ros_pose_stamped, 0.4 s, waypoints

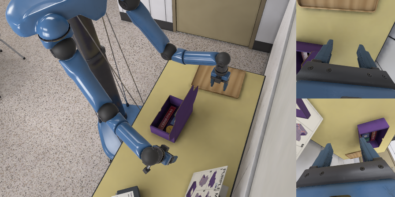R 647 -190 997, -4 50 -87, -100 -9 0, 72. L 590 340 948, 1 0 -100, 98 20 1, 65. Base. Camera 1016 -550 2189, -45 37 -81, 74 67 -11
right_pose: {position: {x: 0.6466, y: -0.1896, z: 0.9966}, orientation: {x: -0.713, y: 0.651, z: 0.190, w: 0.175}}
right_gripper: {position: 0.0723}
left_pose: {position: {x: 0.5899, y: 0.3402, z: 0.9485}, orientation: {x: 0.632, y: 0.775, z: 0.004, w: 0.002}}
left_gripper: {position: 0.0648}
base: {forward: 0.0000, left: 0.0000, turn_left: 0.000}

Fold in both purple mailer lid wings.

right_pose: {position: {x: 0.6479, y: -0.1892, z: 0.9958}, orientation: {x: -0.713, y: 0.651, z: 0.190, w: 0.175}}
left_pose: {position: {x: 0.5910, y: 0.3402, z: 0.9486}, orientation: {x: 0.632, y: 0.775, z: 0.004, w: 0.002}}
base: {forward: -0.0278, left: 0.0029, turn_left: 0.037}
